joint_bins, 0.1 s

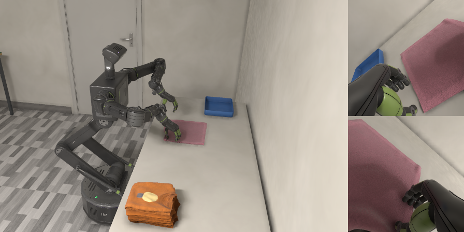R joints 99 40 -111 123 49 -73 96, 459 -120 798, 1 0 -100, 100 -4 1, 42, tips 15 18 125, 21 75 125, 4 75 125, -13 75 122, -28 77 110. L joints 103 47 -102 139 53 -84 96, 401 130 865, 7 -1 -100, -100 0 -7, 43, tips 15 -18 124, 21 -76 125, 4 -76 125, -12 -76 122, -28 -78 109. Torso joints 285. Base. Camera 655 -1739 1827, -10 88 -47, 99 14 4

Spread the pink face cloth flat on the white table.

128 128 128 128 128 128 128 68 128 133 126 128 125 127 128 126 127 128 128 128 128 128 128 128 128 128 128 128 128 128 113 128 128 128 128 128 128 128 128 128 128 128 128 128 128 128 128 128 128 128
